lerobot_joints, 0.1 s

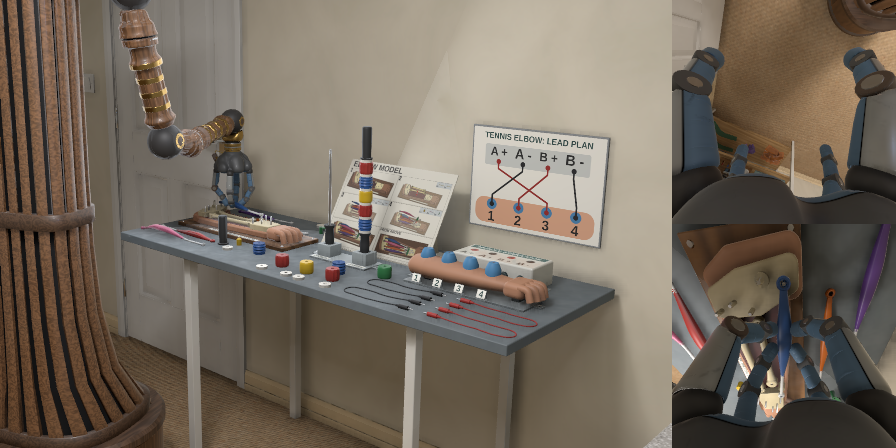R joints 35 8 -35 92 5 -98 72, 591 -275 87, 0 0 -100, 32 -95 0, 30, tips 0 -24 179, 25 0 178, 0 25 178, -24 -1 178. L joints -67 -29 87 111 35 -102 42, 463 520 199, 9 -7 -99, -64 -77 -1, 195, tips 0 110 179, 110 0 179, 0 -110 179, -110 0 179. Torso joints 591. Base. Camera -1962 -1677 706, 90 36 -23, 37 -93 1
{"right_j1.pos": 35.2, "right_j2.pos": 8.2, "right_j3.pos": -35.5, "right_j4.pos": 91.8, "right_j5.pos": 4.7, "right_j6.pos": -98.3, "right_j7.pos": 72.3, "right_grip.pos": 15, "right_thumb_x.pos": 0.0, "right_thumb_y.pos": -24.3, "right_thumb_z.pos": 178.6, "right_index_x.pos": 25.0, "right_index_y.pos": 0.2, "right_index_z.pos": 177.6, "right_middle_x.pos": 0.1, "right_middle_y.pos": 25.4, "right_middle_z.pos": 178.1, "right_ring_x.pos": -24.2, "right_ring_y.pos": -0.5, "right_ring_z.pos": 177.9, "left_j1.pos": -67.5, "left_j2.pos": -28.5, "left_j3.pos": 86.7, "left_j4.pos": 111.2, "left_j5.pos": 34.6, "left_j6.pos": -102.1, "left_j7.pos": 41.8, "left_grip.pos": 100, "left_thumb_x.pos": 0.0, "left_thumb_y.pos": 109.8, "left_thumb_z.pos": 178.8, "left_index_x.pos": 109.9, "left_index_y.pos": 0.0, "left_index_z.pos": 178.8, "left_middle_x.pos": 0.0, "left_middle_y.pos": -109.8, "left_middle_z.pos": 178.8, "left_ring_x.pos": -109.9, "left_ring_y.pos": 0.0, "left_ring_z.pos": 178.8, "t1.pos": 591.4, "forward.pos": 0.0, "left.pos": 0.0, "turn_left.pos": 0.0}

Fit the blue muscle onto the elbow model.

{"right_j1.pos": 35.0, "right_j2.pos": 8.1, "right_j3.pos": -35.3, "right_j4.pos": 90.4, "right_j5.pos": 4.6, "right_j6.pos": -96.8, "right_j7.pos": 72.2, "right_grip.pos": 8, "right_thumb_x.pos": 1.0, "right_thumb_y.pos": -16.5, "right_thumb_z.pos": 174.4, "right_index_x.pos": 16.1, "right_index_y.pos": -6.6, "right_index_z.pos": 173.4, "right_middle_x.pos": -5.3, "right_middle_y.pos": 15.4, "right_middle_z.pos": 173.1, "right_ring_x.pos": -16.5, "right_ring_y.pos": 5.5, "right_ring_z.pos": 173.8, "left_j1.pos": -67.4, "left_j2.pos": -28.5, "left_j3.pos": 86.7, "left_j4.pos": 111.2, "left_j5.pos": 34.6, "left_j6.pos": -102.1, "left_j7.pos": 41.8, "left_grip.pos": 100, "left_thumb_x.pos": 0.0, "left_thumb_y.pos": 109.8, "left_thumb_z.pos": 178.8, "left_index_x.pos": 109.9, "left_index_y.pos": 0.0, "left_index_z.pos": 178.8, "left_middle_x.pos": 0.0, "left_middle_y.pos": -109.9, "left_middle_z.pos": 178.8, "left_ring_x.pos": -109.9, "left_ring_y.pos": 0.0, "left_ring_z.pos": 178.8, "t1.pos": 591.5, "forward.pos": 0.0, "left.pos": 0.0, "turn_left.pos": 0.0}
